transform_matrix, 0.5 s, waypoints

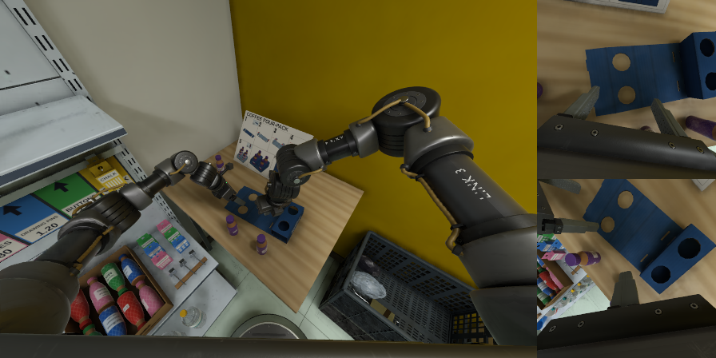R 499 15 159, 20 24 -95, 41 -90 -14, 0. L 617 153 95, 22 -41 -88, -78 -62 10, 91. Base. Head 1 47. Camera 130 2 731, 68 1 -73, 2 -100 0
right matrix: 0.890 0.410 0.200 0.499 0.362 -0.901 0.238 0.015 0.278 -0.139 -0.950 0.159; gripper: 0.000
left matrix: 0.591 -0.777 0.219 0.617 -0.665 -0.622 -0.414 0.153 0.457 0.099 -0.884 0.095; gripper: 0.091
base: 0.000 0.000 0.000
head: 0.018 0.817

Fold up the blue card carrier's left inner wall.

right matrix: 0.667 0.713 0.217 0.513 0.608 -0.689 0.394 -0.022 0.430 -0.131 -0.893 0.138
left matrix: 0.815 -0.541 0.208 0.658 -0.505 -0.839 -0.201 0.162 0.283 0.059 -0.957 0.060
